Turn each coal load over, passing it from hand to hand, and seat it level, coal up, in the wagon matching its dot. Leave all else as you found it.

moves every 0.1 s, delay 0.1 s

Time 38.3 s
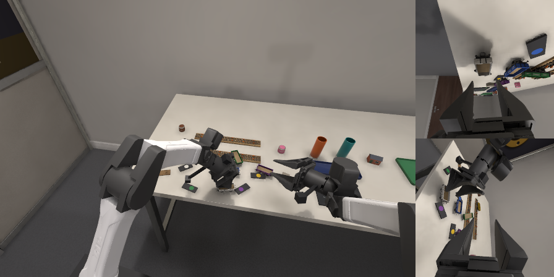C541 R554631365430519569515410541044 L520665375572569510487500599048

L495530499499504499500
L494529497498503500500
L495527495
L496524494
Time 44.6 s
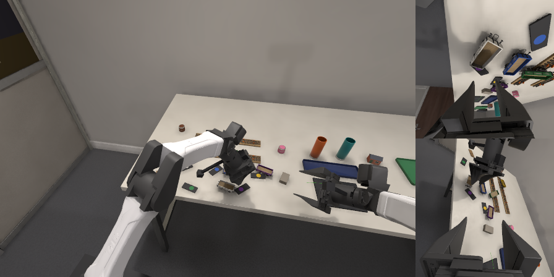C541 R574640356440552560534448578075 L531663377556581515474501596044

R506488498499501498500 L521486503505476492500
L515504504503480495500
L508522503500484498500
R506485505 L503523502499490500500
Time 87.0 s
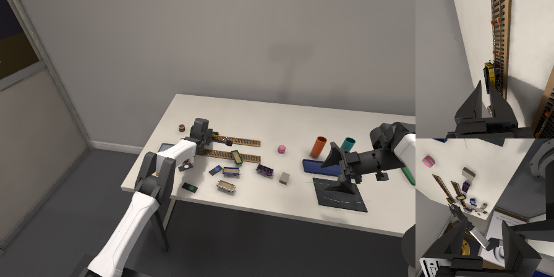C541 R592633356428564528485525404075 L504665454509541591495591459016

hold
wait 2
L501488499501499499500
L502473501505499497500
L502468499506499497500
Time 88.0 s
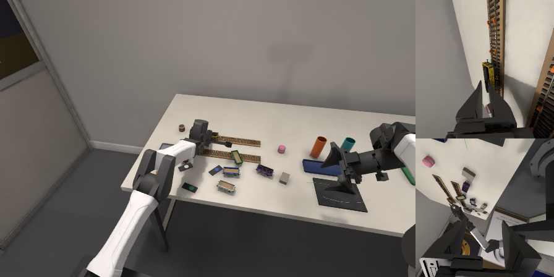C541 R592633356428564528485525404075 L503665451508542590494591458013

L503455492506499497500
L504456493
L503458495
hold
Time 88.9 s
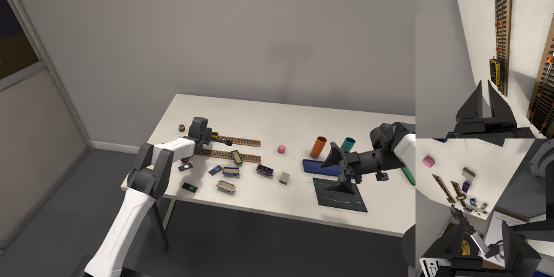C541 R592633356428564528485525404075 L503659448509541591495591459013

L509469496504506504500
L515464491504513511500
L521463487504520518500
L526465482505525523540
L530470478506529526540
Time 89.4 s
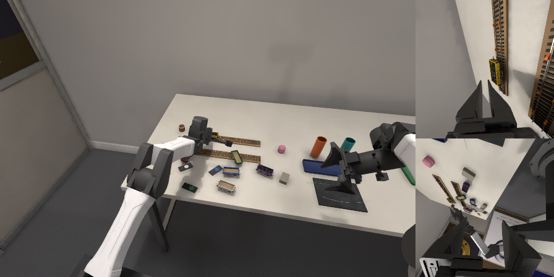C541 R592633356428564528485525404075 L504657447512541590485591460013

L532475476507532529540
L532480473508535531536
L532484471509536532500
L531484470511538533500
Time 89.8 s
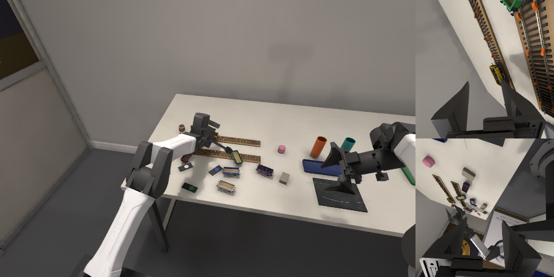C541 R592633356428564528485525404075 L511657441524543587455584470075

L530483471513539532500
L528480472515540532500
L525478473516540531500
L523477475518540530500
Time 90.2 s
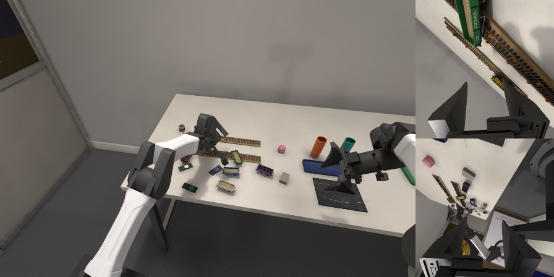C541 R592633356428564528485525404075 L517661434537547580427568494075

L522474476520541529500
L522471479522541527500
L522468480524541526500
L522466481525541524500
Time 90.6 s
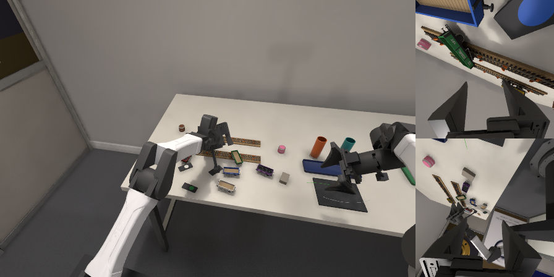C541 R592633356428564528485525404075 L522664427550551571415546526075

L522465482526541522500
L522464483526540520500
L521464485526539518500
L521464486526536516500
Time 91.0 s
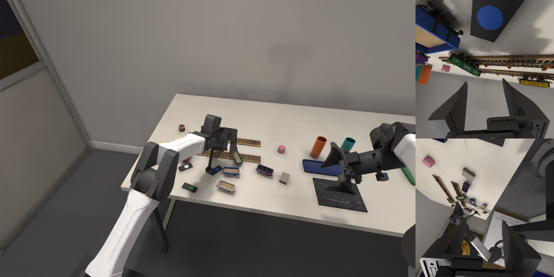C541 R592633356428564528485525404075 L525664422560551562421525556075

L520464487525535514500
L520463487525533512500
L520462488524531510500
L520461490523528509500
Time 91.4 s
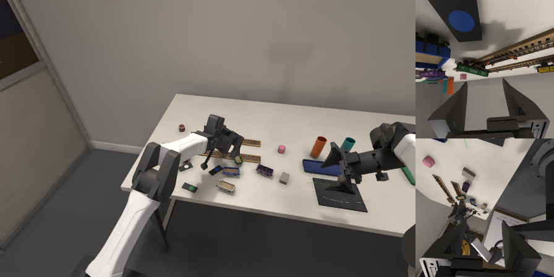C541 R592633356428564528485525404075 L529663419569551552439503579075

L520461491522526507500
L518461492520522505500
L517462493517519503500
L514463494515516502500
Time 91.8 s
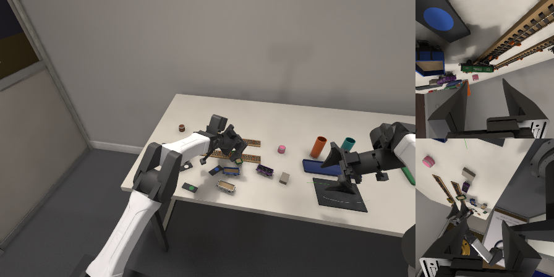C541 R592633356428564528485525404075 L533662416575551543459484590075

L511464495512513501500
L509466496509509500500
L507467498506505498500
hold
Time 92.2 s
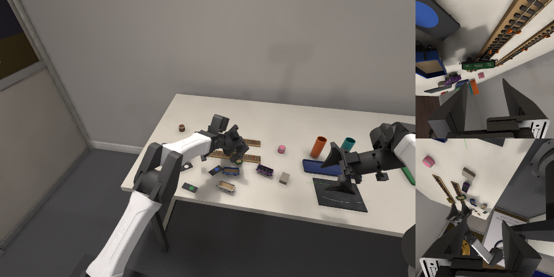C541 R592633356428564528485525404075 L534661415577550540468477592075

hold
L510490500503503497500
L513513501500503497500
L511530498498503498500
L508543495496502499500
L506549492495502500500
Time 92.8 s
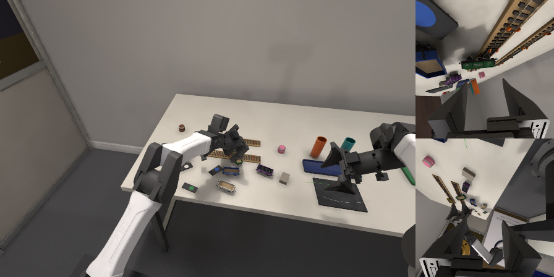C541 R592633356428564528485525404075 L535661415578549539469476592075

L503546489
L503537488
L503527490496502500500
hold
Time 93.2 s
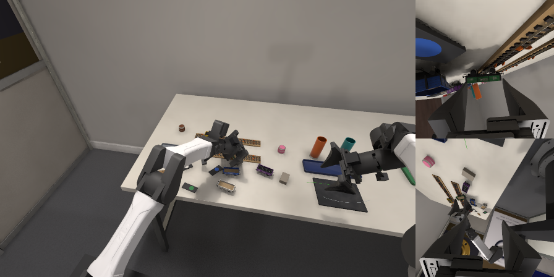C541 R592633356428564528485525404075 L535670414577551538469478593075

hold
hold
L504518493497501500488
hold
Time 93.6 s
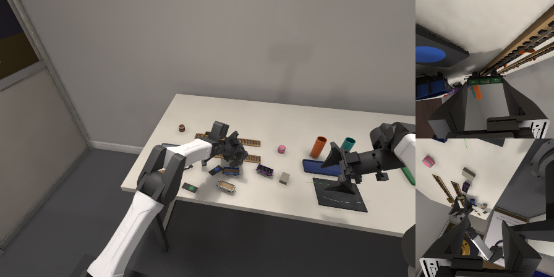C541 R592633356428564528485525404075 L535670414577551538469478593071

L504519492497501500496
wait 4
L502496497497498499500
L502475499496494497500
L504462495492489495500
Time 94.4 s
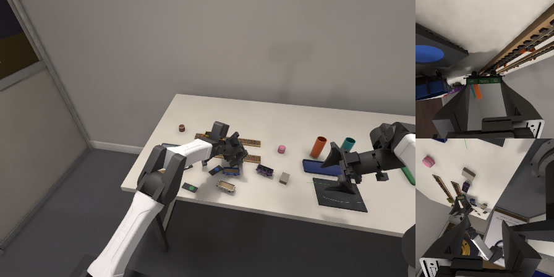C541 R592633356428564528485525404075 L535670414578550538469478593065

L506454490489484493500
L511453485487481491500
L516457482488481489500
L517470483490484489500
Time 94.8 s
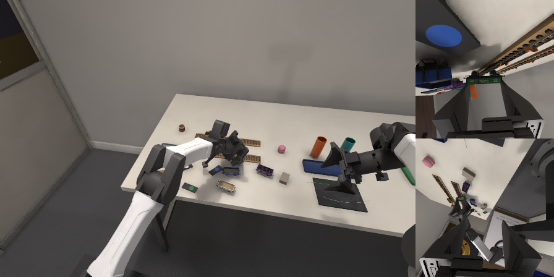C541 R592633356428564528485525404075 L535666413576551541460487591065

L515490486492487491500
L509518490492490496500
L502539493492493500500
L499541496494495501500
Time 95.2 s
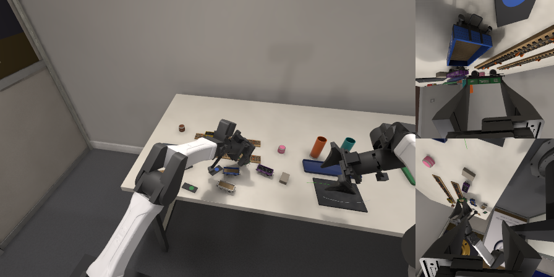C541 R592633356428564528485525404075 L540664407574551544450499586065

L498541498
L497542496
L497538494496498502500
L497530495
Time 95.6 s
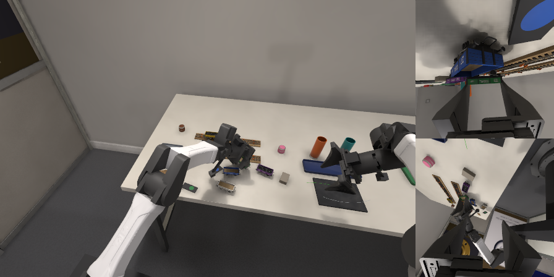C541 R592633356428564528485525404075 L540669407573552544447502585065

L498525496
hold
L497525495
hold
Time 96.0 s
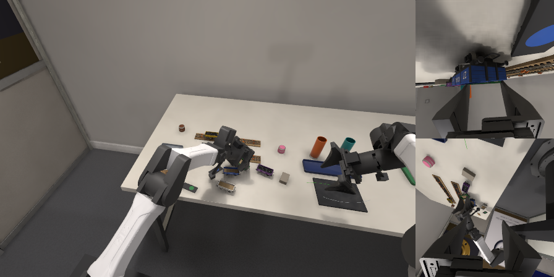C541 R592633356428564528485525404075 L540671407573552545447502585065

hold
L496525494496498502510
hold
L496525494
hold
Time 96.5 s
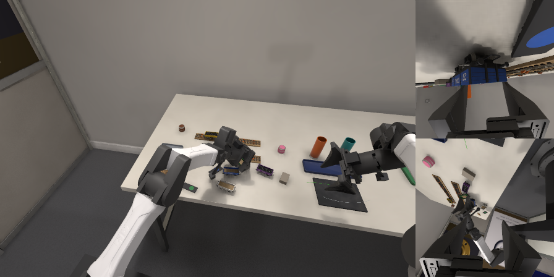C541 R592633356428564528485525404075 L540671407573552545447502585075

L499509498498499501500
L502486502500499500500
L503467504502499499500
L503453504
L503444505504499498500
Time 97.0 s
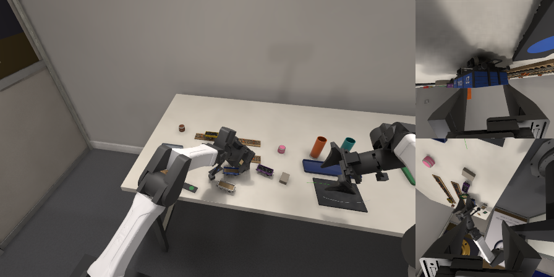C541 R592633356428564528485525404075 L539671406573553544447502585075

L503440505
L503441505505499497500
L504445506506499496500
L504454505
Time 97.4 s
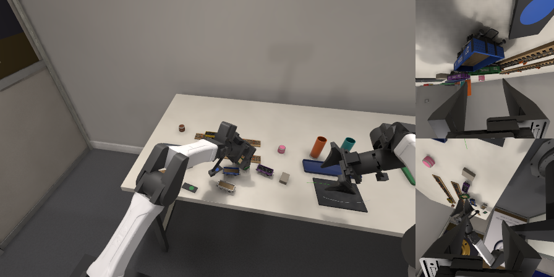C541 R592633356428564528485525404075 L540663407573552545447502585075

hold
hold
hold
R496496500497504504500 L490474501501498501500
R495490500495509505500 L476474500500496504500
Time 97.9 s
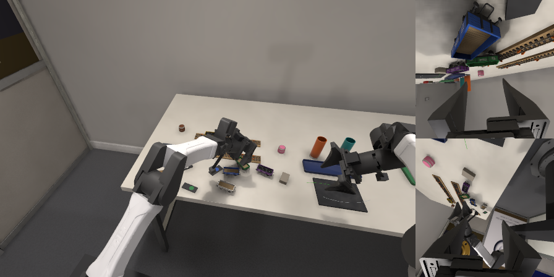C541 R592633356428564528485525404075 L540660407573551545447501585075

R494489499491513506500 L457475498499494506500
R493490498489515508500 L441478495499491507469
R493491497488516508500 L427484495499489507500
R491492496488515508500 L424490497500488507500
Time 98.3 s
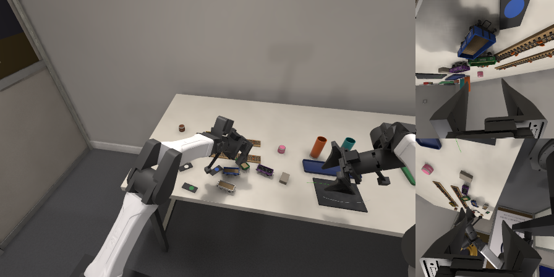C541 R591633356429564529475516404075 L532658405569555546444502583060

R490491496490513507500 L433498495501490506500
R490489497492511506500 L448502493502492505500
R490487499495509505500 L467503493502495503500
R491486500497507504500 L481500496
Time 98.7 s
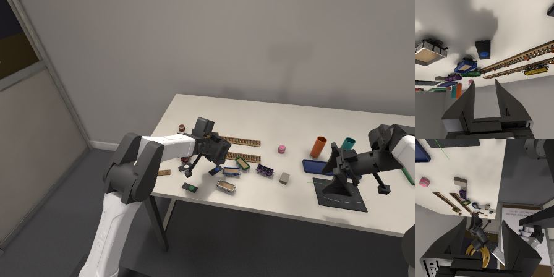C541 R590635354429564530464503407075 L512662402560563549435502576044

L491494501
R492487501502502502500
R493487500 L499483506506500499500
hold
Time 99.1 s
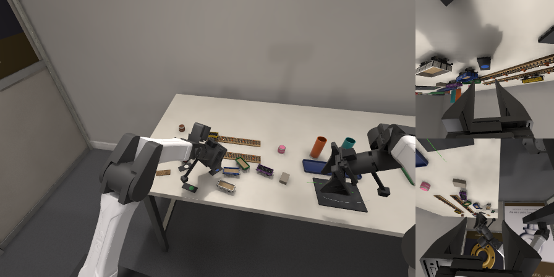C541 R590635354429564530460499409075 L509666400559565549434502575044

hold
hold
L501504504504501499500
R494486501 L502525502502502499500
L501536501501502499500
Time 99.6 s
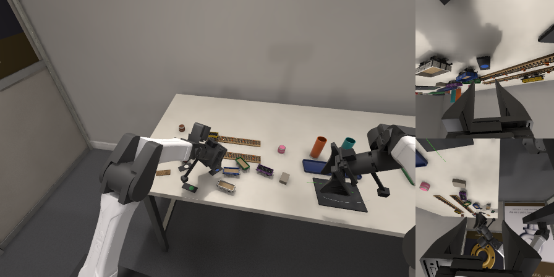C541 R590635354429564530460499408075 L509666400559564549434502575044

L499545499499502500500
L497548496
L496543494
L497532495497501501500
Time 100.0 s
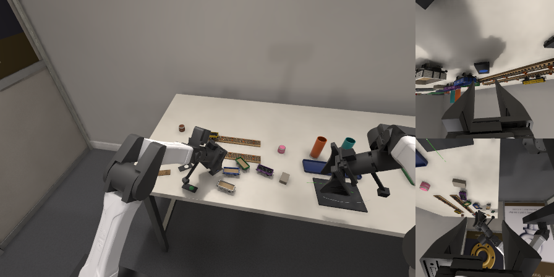C541 R590635354429564530460499408075 L509672401560563550435501576044

L498521498
hold
L498516498
hold
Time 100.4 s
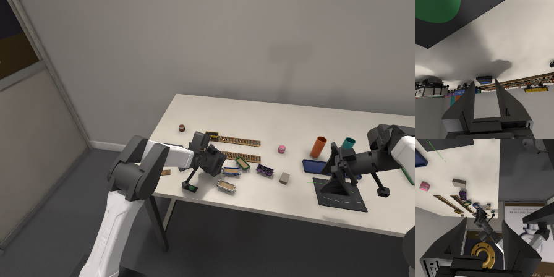C541 R590635354429564530460499408075 L509676400559564549435502576044

hold
L497516497498501500478
L497516497
hold
L497516497498501501493
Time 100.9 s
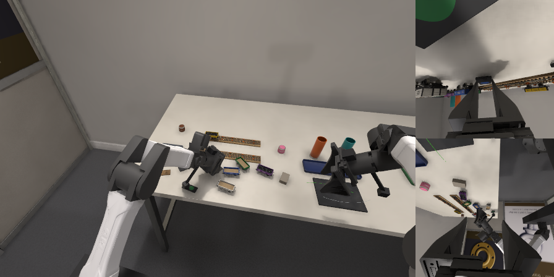C541 R590635354429564530460499408075 L509676401559563550435502576026

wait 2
R493487501499505503500 L501489502500498498500
R491487500494510506500 L507462507502494495500
R489488499489515508500 L519439506504489488500
R487488498486518510500 L533419503507484480500
